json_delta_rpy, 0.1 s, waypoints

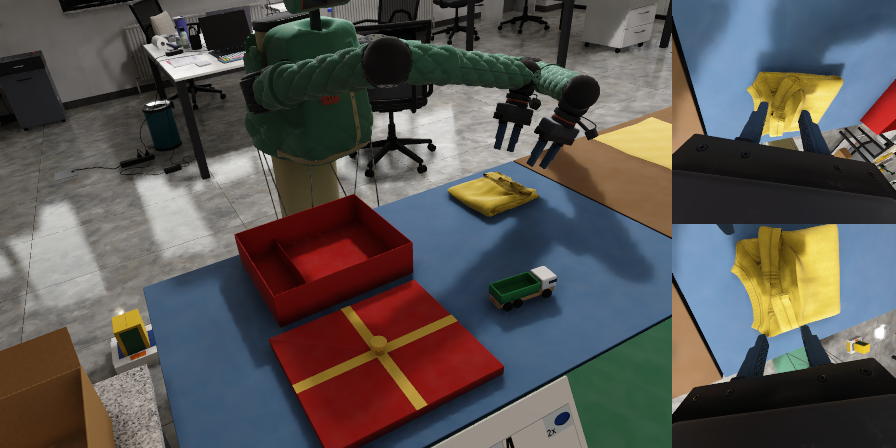R 676 209 111, 6 -42 -91, -20 -89 40, 46. L 806 180 109, -24 -36 -90, -20 -89 41, 43. Camera 1488 -993 761, -70 48 -53, 62 78 -10

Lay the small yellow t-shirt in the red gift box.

{"right": {"position": {"x": -3.5, "y": -17.1, "z": -0.2}, "rotation": {"roll": -0.1, "pitch": -0.3, "yaw": -0.1}}, "left": {"position": {"x": -3.5, "y": -17.1, "z": 0.8}, "rotation": {"roll": -0.2, "pitch": -0.1, "yaw": 0.0}, "grip": 0.42}}
